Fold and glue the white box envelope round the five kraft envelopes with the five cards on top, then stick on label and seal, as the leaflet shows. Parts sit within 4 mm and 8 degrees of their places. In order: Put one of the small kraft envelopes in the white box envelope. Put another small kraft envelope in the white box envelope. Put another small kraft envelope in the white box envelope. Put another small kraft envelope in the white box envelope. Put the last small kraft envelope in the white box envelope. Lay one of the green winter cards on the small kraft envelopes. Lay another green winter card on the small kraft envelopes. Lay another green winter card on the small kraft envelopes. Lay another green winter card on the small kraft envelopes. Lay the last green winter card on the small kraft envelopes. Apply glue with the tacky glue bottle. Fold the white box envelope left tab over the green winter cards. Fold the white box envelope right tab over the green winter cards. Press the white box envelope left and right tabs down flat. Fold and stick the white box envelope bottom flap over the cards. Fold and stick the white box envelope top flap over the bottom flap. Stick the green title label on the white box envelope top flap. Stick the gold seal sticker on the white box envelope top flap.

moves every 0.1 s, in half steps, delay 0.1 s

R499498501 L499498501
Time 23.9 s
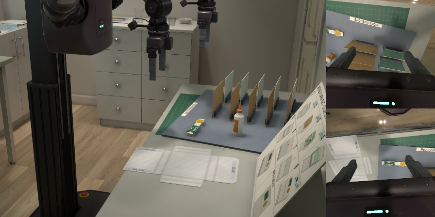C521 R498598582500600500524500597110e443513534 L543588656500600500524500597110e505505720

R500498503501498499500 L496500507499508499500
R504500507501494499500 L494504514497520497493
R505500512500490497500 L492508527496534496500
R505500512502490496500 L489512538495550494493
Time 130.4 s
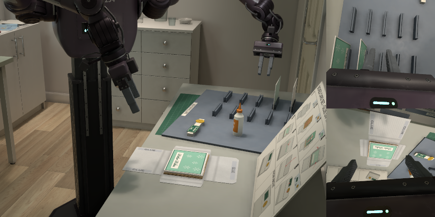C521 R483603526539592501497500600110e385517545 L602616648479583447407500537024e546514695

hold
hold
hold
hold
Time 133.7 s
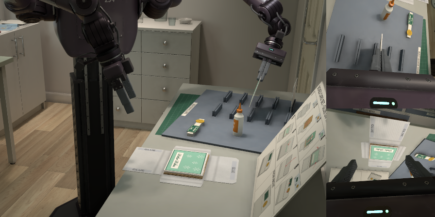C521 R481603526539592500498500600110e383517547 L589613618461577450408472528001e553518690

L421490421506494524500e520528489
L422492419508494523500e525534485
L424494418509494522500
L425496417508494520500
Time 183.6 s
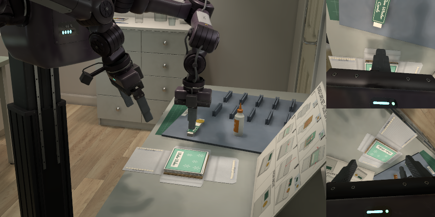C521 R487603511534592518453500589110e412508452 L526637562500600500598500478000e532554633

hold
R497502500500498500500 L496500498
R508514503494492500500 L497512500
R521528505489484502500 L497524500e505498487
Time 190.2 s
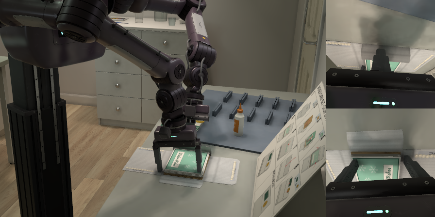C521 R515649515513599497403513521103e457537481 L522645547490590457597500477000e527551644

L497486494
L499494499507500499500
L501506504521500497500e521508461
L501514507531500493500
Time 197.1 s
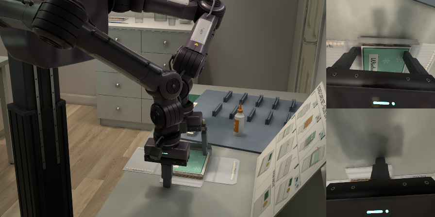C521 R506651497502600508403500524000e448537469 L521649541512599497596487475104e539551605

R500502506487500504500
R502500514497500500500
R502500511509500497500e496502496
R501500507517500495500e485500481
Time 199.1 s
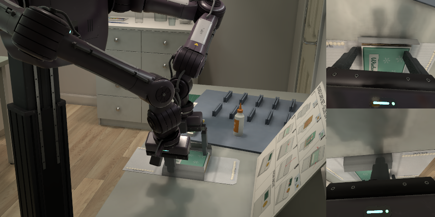C521 R509645510511590543403500524000e440542461 L521649541512599497596487475104e539551605

R501482504
R500488503499500501500
R499498499487500504500e518480516
R497508494474500508500
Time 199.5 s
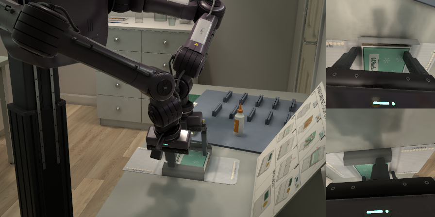C521 R509642511510590541403500524000e440540461 L521649541512599497596487475104e539551605

R498516489466500510500
R495522486463500510500
R496522490464502509500
R500510503467500509500
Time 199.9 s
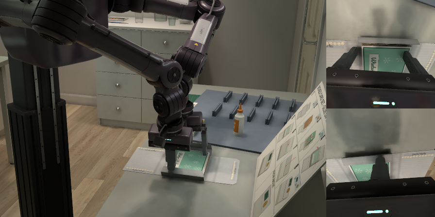C521 R509645510504598518403500524000e448536469 L521649541512599497596487475104e539551605

R502502511473500506500
R504498519481500504500
R504500516490500501500
R502502514496500501500
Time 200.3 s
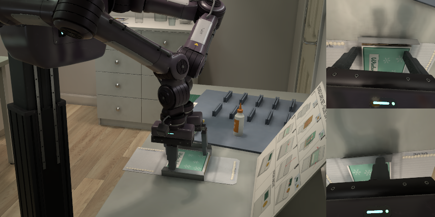C521 R510646512501600501403500524000e455534479 L521649541512599497596487475104e539551605

R500502508
hold
hold
hold
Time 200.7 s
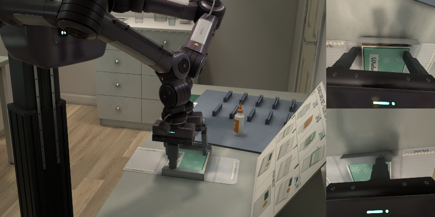C521 R510646514500600500403500524000e457535482 L521649541512599497596487475104e539551605

hold
R500500500
hold
hold
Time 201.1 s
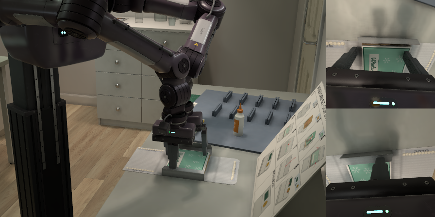C521 R510646514500600500403500524000e457535482 L521649541512599497596487475104e539551605

hold
hold
R500500500496498484500 L499502501
R501500501493498469500 L497488500
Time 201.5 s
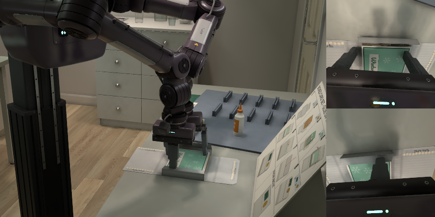C521 R510646514501600499403501524000e457535482 L521649541512599497596487476104e539551605

R499498501491500461500 L496468498
R496496501490500460500e481490474 L496452498499502499500
R494496503490500460500 L500452500501514501500e504472504
R496498501491500464500 L508460500504528504500e504464502
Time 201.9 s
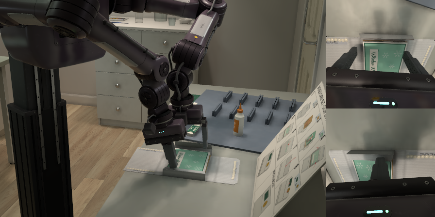C521 R511645514530595492408531522000e453533475 L521642541512599497596487474104e540549606

R497500500497500479500 L517472501505544509500e503470509
R497500500499500493500 L521486499507558513503e501482510
R497500500 L524492497508568514500e501484499
L523494492506574516500
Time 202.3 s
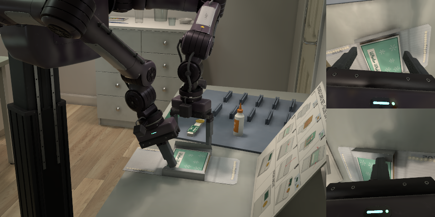C521 R510645514543590490413544522000e451532473 L525637541503600498580496440104e540543608

L519498482502576517500
L515504475498576518500
L514508474495576518500
L512508475495574518500
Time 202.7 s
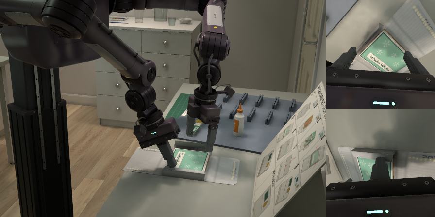C521 R510645514542590490413544522000e451533473 L530638537489599501535505406107e541541605

L511506476494568517500e497492456
L509504478492558515500
L508502485494544511500
L505500490498532507500
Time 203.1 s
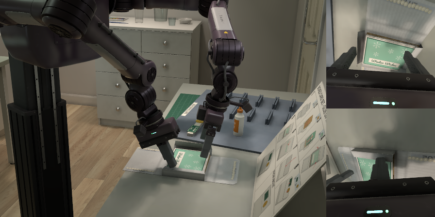C521 R510645514542590490413544522000e451532473 L533639532478597504487501401107e541540596

L502500496500518503500
hold
hold
hold
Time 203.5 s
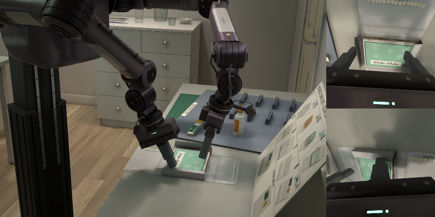C521 R510645514542590490413544522000e451532473 L534639531476597506476500403107e540540592

hold
L497498500
L494498500499500501500
L482498495490500504500
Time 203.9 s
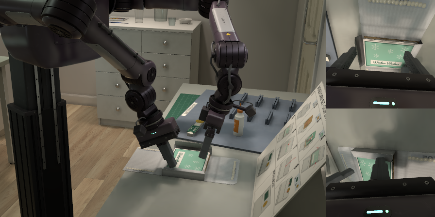C521 R510645514542590490413544521000e451533473 L534639531476597506476500403107e540540593

L468498492483500508500
L466506493
L473514498
L484518501
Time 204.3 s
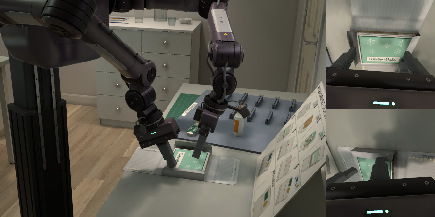C521 R510645515542590490413544521000e451533473 L528641530473596498476492403107e541541597

L494516503
L498514504
L498514504
L498516504
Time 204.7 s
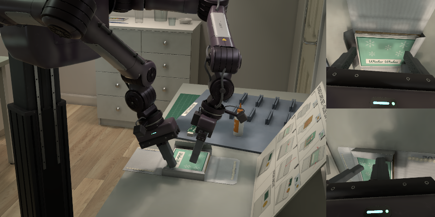C521 R510645514542590490413544522000e451533473 L527644530472596499476492403107e540543597

L499516501
L497510497
L496502496
L495498494
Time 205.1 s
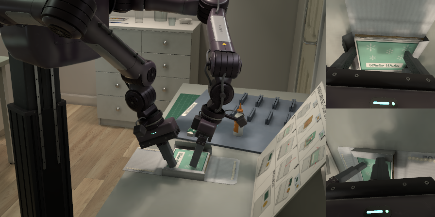C521 R510645514542590490413544522000e451533473 L527647530472596499476492403107e540545596

L496498493
hold
L497498500
L498498504
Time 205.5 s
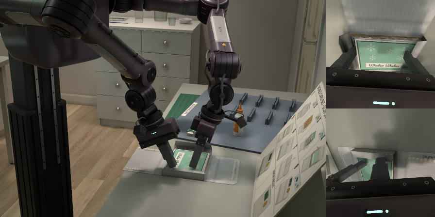C521 R510645514542590490413544522000e451533473 L527647529472596499476492403107e540545595

L500496506
L498486504
L499474501
L501466499
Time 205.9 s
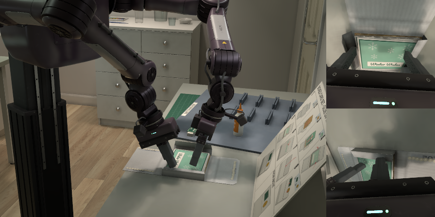C521 R510645514542590490413544522000e451533473 L527645530472596498476492403107e540544596

L507464496
L516470499
L523480504
L522494506507498496500
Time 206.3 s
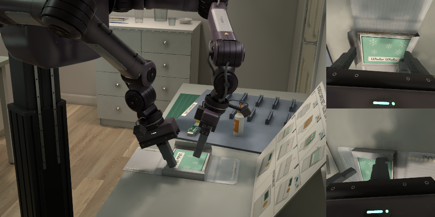C521 R510645514542590490413544522000e451533473 L530639530473596499476492403107e541541598

L518506508517498492500
L508504503513500493500
hold
hold
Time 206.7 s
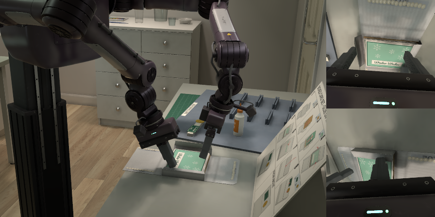C521 R510645514542590490413544522000e451533473 L534639530476597506477500403107e540540593

hold
hold
hold
hold
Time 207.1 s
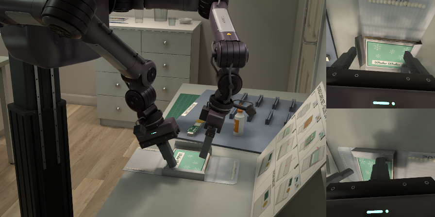C521 R510645515542590490413544521000e451533473 L534639531476597506477500403107e540540593

R499492499 L497500500
R499486499
R497482500
R496482501 L494498500
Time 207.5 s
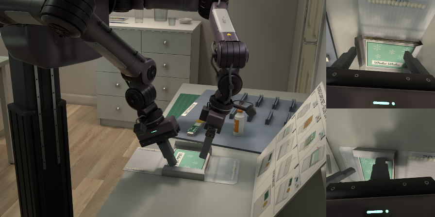C521 R510643514542590490413544521000e451532473 L534639531476597506477500403107e540540593

R497482500 L485498495503500500500
R496482498 L472498488506500500500
R488486492 L464498485507500499500e494498462
R479492487 L460498483507500499500e493490457
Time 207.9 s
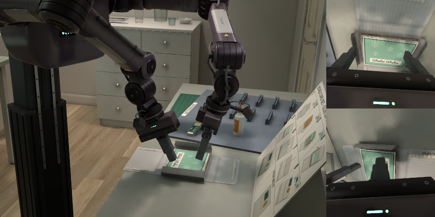C521 R510640514542590490413544522000e450529472 L530639529476597508477502403107e540541591

R472494482 L461498482507500499500e490486454
R470492482 L462498483507500499500e490490454
R471494481 L465498486507500499500e489500461
R475494485 L468498489506500500500
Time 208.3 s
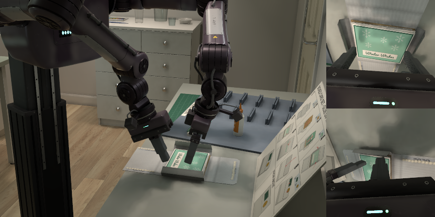C521 R504638510542590490413544522000e446527468 L522639525477596514477508403107e538538582

R485496492 L479498492
hold
hold
hold
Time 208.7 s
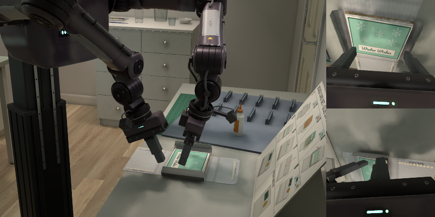C521 R502638508542590490413544522000e444526466 L519639523477596516477510403107e537539579

R497498500
L497500500
L496508498
L494518500
L494520497
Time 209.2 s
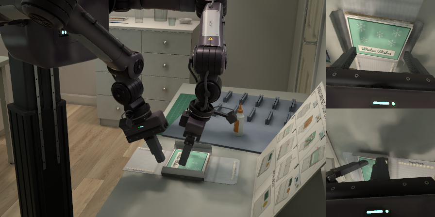C521 R502638508542590490413544522000e444526466 L519640523477596515477510403107e537539578

L495516494
L496512493
L496512496
L497514497
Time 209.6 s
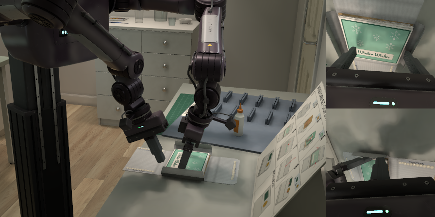C521 R502638508542590490413544522000e444526466 L518644522476596516477510403107e536541576

L497516500
L498510504
L500502506
L500500506
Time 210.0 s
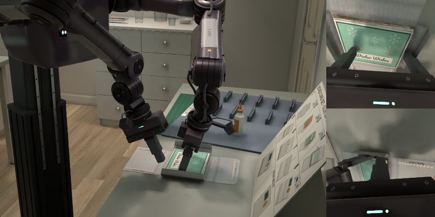C521 R502638508542590490413544522000e444526466 L518647522476596516477510403107e536543576

L498498507
hold
hold
L497498497
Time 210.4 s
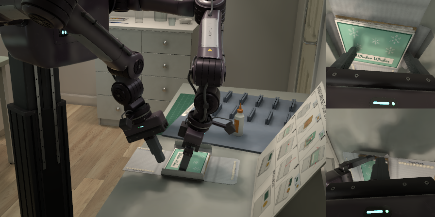C521 R502638508542590490413544522000e444526466 L518647523477596515477510403107e536543577

L497496494
L496484496
L500474500
L513472505
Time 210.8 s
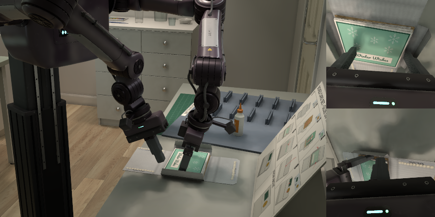C521 R502638508542590490413544522000e444526466 L518646522476596516477510403107e536543576

L528476504
L545488502496500498500
R500500500500498503500 L559500502490500498500
R504502499501498510500 L566506501487500498500
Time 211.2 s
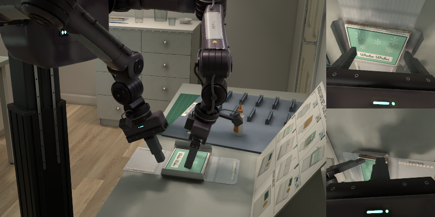C521 R502638508542590490413544522000e444526466 L525642523477596514477509403107e537540578

R510500499504500519500 L564510501489500497500
R514500498506500527500 L547522500492500497500
R516502496507500531500 L527532500494500497500
R514502495509500533500 L511530498
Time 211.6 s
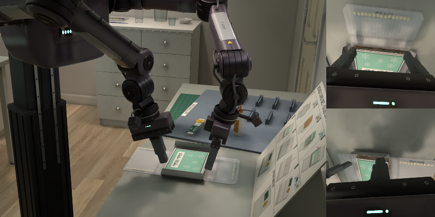C521 R504639508530595492407531522000e446526468 L538645523478597506477501403107e538541582

R514500495509500533500 L501524499
R513498496507502529500 L497518500
R510498499506502524500 L497512503
R504498499504500513500 L497506503500500500503
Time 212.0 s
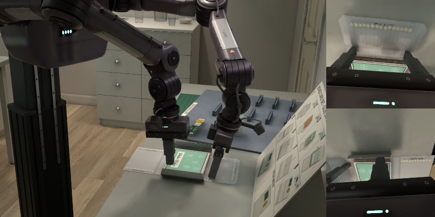C521 R508639507506600498403507523000e452528474 L540651522479598505477500403107e537544581

R500498497501500504500
hold
hold
R499500501
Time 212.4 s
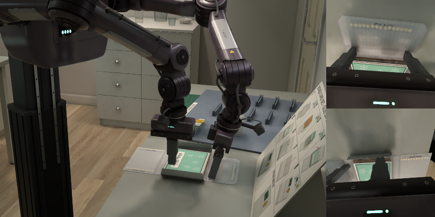C521 R509639507500600500403500524000e453529477 L540651522479598505477500403107e537544581

hold
hold
hold
R496510493
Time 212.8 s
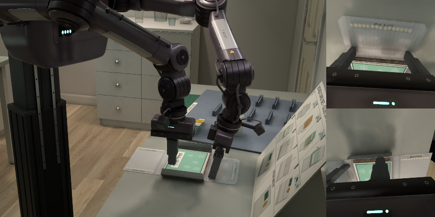C521 R509639507500600500403500524000e454529477 L540651522479598505477500403109e537544581

R495520488e501506501
R495518491e503508503 Le497500491
R497512497
R497512500
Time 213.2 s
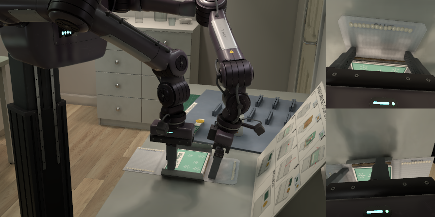C521 R508642505500600500403500524000e454530477 L540651522479598505477500403109e537544580

R499512501
R500506506
R501502513
R502502517
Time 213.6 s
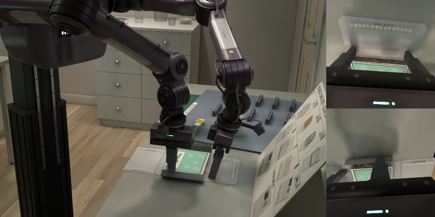C521 R509644506500600500403500524000e454532477 L540651522479598505477500403109e537543580

R502502520
R502504517
R501504516
R502504514
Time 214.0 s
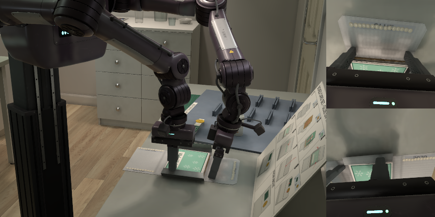C521 R510645510500600500403500524000e456533479 L540651522479598505477500403109e537543580

R502506514
R502504514
R501502513
R500502508
